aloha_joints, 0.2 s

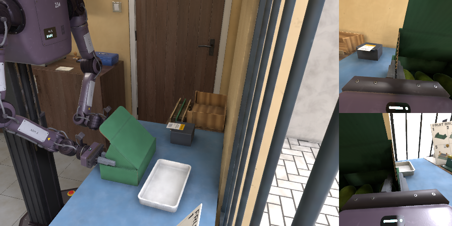R joints -3 15 -74 59 75 5 46, 399 -121 100, 99 -3 -10, -4 -100 -3, 18. L joints 8 15 -95 55 84 -12 54, 402 114 102, 99 1 -10, 2 -100 3, 2. Torso joints 908. Base. Camera 788 -898 767, -18 87 -46, 97 23 4
[0.135, 0.270, -1.660, 0.953, 1.467, -0.211, 0.941, 0.02, -0.047, 0.256, -1.284, 1.027, 1.308, 0.084, 0.808, 0.16, 0.908, 0.000, 0.000, 0.000]

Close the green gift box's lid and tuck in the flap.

[0.136, 0.274, -1.662, 0.962, 1.465, -0.212, 0.938, 0.00, -0.140, 0.271, -1.218, 1.098, 1.297, 0.170, 0.754, 0.53, 0.907, 0.000, 0.000, 0.000]
